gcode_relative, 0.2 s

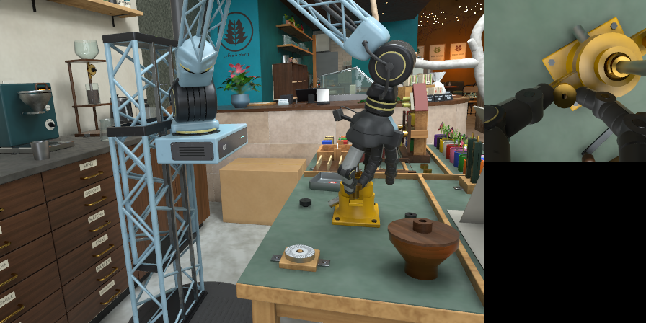R 567 -260 107, -23 21 -95, 57 82 4, 21, tips 0 -24 175, 30 97 176, 0 20 177, -30 98 175. Camera 544 -1109 349, -28 94 -21, 96 27 -6

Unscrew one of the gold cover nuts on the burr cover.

G91 G1 X0.4 Y0.5 Z-0.1 A-0.1 B0.0 C-0.4 S5.6
M100 (thumb) 0.0 -9.0 3.7
M100 (middle) 0.0 12.3 6.0
